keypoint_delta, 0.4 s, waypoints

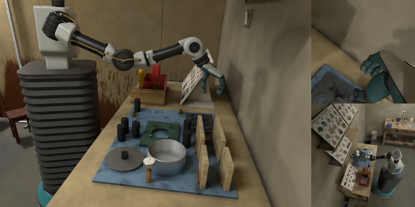R 265 335 935, 0 100 0, 100 0 -8, 44, tips 15 17 124, 21 77 125, 4 76 125, -13 77 121, -28 79 109. Base. Camera 505, 1 40 92, 100 -3 0

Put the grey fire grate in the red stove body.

R498499502498500500507499498t500499500m500501500r500501500l500501500 B507477500
